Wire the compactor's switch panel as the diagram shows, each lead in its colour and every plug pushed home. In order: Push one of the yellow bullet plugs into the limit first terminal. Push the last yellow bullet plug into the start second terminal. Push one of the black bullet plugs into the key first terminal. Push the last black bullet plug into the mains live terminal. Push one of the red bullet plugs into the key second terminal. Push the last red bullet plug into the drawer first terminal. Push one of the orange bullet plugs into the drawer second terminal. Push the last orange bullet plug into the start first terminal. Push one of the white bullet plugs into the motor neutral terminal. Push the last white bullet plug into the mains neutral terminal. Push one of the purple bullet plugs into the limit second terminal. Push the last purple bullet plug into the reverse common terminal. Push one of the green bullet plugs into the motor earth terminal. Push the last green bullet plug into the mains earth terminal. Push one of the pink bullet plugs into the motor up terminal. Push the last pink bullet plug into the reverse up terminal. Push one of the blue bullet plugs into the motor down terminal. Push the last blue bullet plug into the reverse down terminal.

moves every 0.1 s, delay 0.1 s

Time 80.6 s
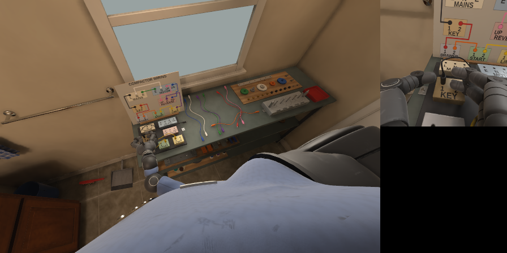C558 R424702357462540583591500542029t500474659i515525660m485524660e557688245 E481558

R501496497
R502492494
R504484491
R507477490499499499500e504499495
R514472493498496497500e514499503
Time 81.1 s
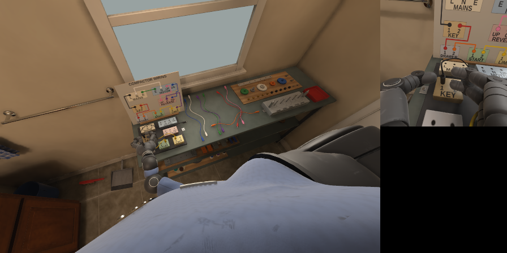C558 R425699355462540583591500542028t500474659i515524660m485524660e557688243 E481558

R521471500496492495500e524499509
R527476508495487494500e536499515
R530482513494484494500
R530486514495484495500
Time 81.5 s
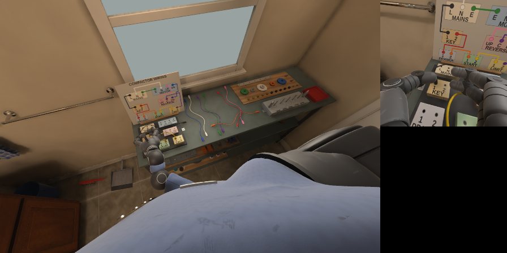C558 R434688355455547576585497552028t500474659i515524660m485524660e567688246 E481558

R525489512496487496500
R520493509497489497500
R517492509498489498500e558480551
R517493508497488498500e562473563
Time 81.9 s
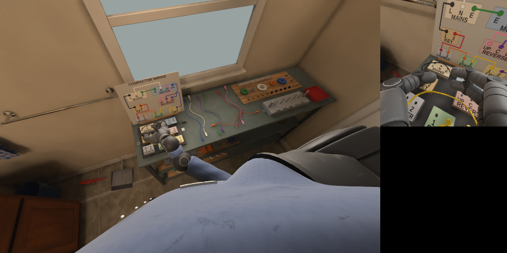C558 R443684359446554564575496566027t500474659i515524660m485524660e589684262 E481558

R518494509497488498500e561466569
R521495510497488499500e558460569
R522494510497487500500e552458562
R522494510497486500500e544459553
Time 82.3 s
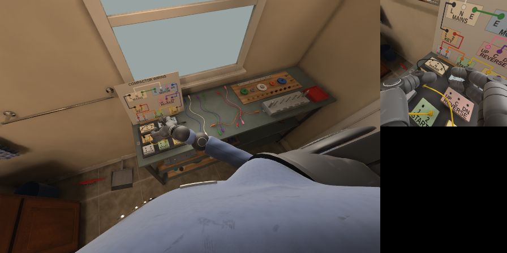C558 R451681363438558554563496577027t500474659i515524660m485524660e612672288 E481558

R522494510497486499500e538459547
R526492515498483497500e537452552
R533489520498479494500
R531490520498480490500
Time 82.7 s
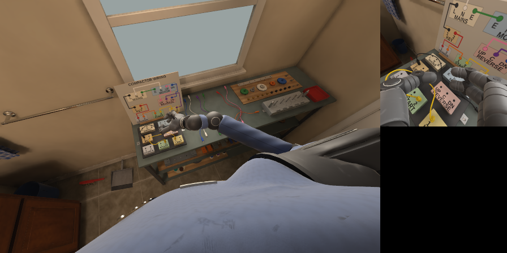C559 R460678368430559540548497588027t500474659i515524660m485524660e628655307 E481558

R523491517498485486500
R514493513499489484500
R511494512500491483500
R508495510500492482500
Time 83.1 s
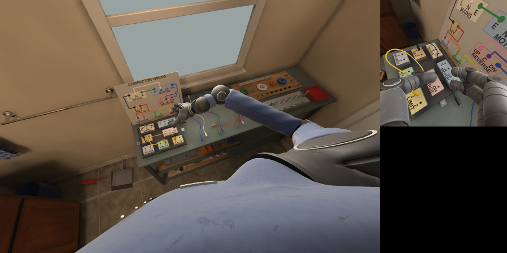C559 R471675375432570523524492597027t500474659i515524660m485524660e631638329 E481558

R506496509499492481500
R505497510499493481500
R505497509499493482500e463474547
R504498507499494484500e474464545
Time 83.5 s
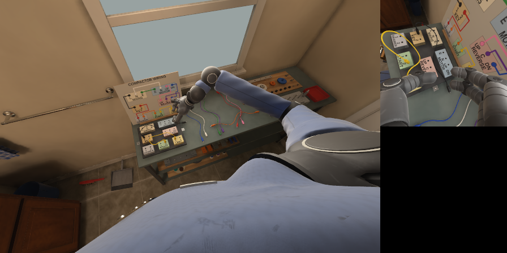C559 R476674380452586515508487599027t500474659i515524660m485524660e619629349 E481558

R503499505499495487500e483456541
R502500505499496489500e487455536
R503500504498496490500e486454533
R503500505498496490500e485456530
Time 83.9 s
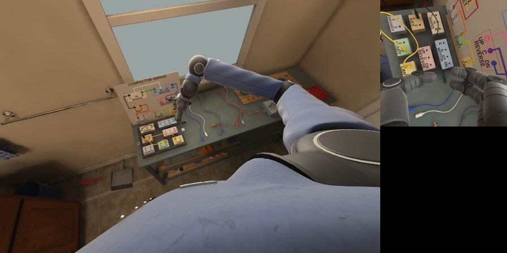C559 R478674382466593512499487599027t500474659i515524660m485524660e611613365 E481558

R503500505499496490500e483459527
R502500504499496490500e481460525
R503503505498495488500e476458525
R505507507497494487500e469455525
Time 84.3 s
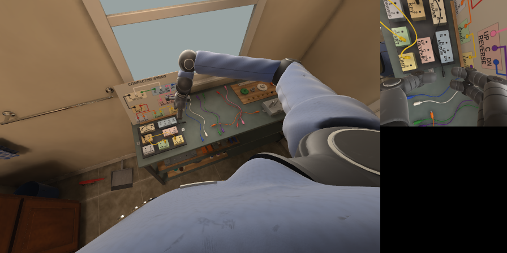C559 R480675385481598509490489599027t500474659i515524660m485524660e603594377 E481558

R505510509497493486500e464456524
R505513509497493486500e462463520
R505521507498494487500e463471516
R505530505498496490500e468477512
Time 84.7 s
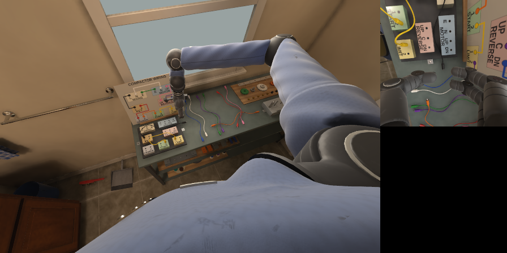C559 R483680389500600504479496598027t500474659i515524660m485524660e588576387 E481558

R504534502e476482508
R502530500e486489504
R502523499e493499501
R501515498e497504500
